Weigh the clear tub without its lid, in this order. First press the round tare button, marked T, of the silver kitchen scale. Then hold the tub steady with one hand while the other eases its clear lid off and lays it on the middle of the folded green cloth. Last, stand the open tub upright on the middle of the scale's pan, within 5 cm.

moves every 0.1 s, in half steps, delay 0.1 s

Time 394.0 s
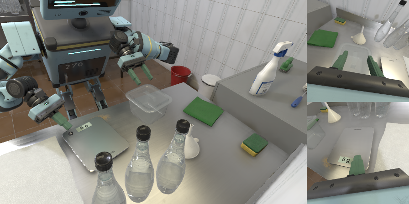C538 R433628369575557468461500408000e323631392 L502598416560553440430500429059e530594487

R500520497
R500518500
R500510500
hold
hold
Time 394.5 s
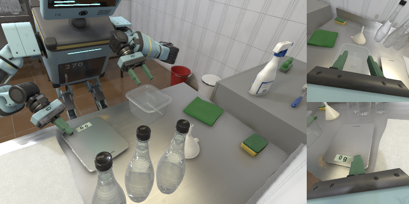C538 R433633368576557468460500408000e321633394 L502598416560553440430500429059e530594487

R500508500
R500510500
hold
hold
R502482501500500503510
R506454502500498503520
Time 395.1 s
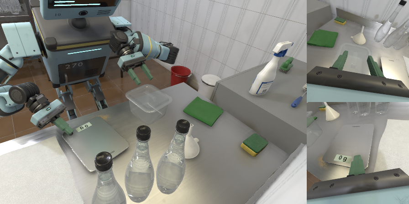C538 R433633368576556467460500408000e321633394 L502598416560553440430500429059e530594487

R525442505500486500500
R544454514501474498515
R554476517503466497500
R557496520501464496509 L500500500
R555504518500464497500
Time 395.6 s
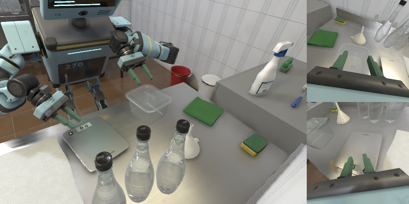C538 R439622370579557478473500404030e331630388 L502598416560553440430500429059e530594487

R554506520500464497510 L501502498498500499494
R554504520503464497500 L513516488494500495500e510490513
R555504518503466497509e553498487 L528532476489500488485e516480527
R555504518500466497500 L539540470485500484500e518478531
R553504518500464497509 L537542469483502486495e514482527
